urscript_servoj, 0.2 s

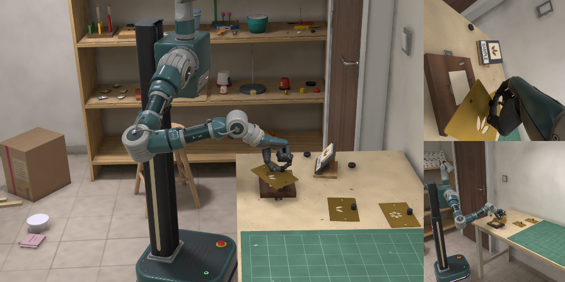R joints -12 62 17 115 69 -53 -42, 498 -377 89, 42 -26 -87, 67 73 11, 3, tips 18 33 106, 19 58 109, 6 45 63, -10 42 56, -22 42 51. Torso joints 640. Base. Camera 820 -2098 960, -28 87 -40, 95 29 -4
servoj([-0.2100, 1.0853, 0.3013, 2.0001, 1.2038, -0.9272, -0.7313])
rq_move(247)
set_thumb([0.018, 0.033, 0.106])
set_index([0.019, 0.058, 0.109])
set_middle([0.006, 0.045, 0.063])
set_ring([-0.010, 0.042, 0.056])
set_little([-0.022, 0.042, 0.051])
set_torso([0.640])
set_base([0.000, 0.000, 0.0000])

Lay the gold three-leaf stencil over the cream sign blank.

servoj([-0.1262, 1.0266, 0.2063, 2.0896, 0.9270, -0.9990, -0.4000])
rq_move(255)
set_thumb([0.020, 0.053, 0.095])
set_index([0.023, 0.038, 0.094])
set_ring([-0.011, 0.042, 0.056])
set_torso([0.641])
set_base([0.000, 0.000, 0.0001])
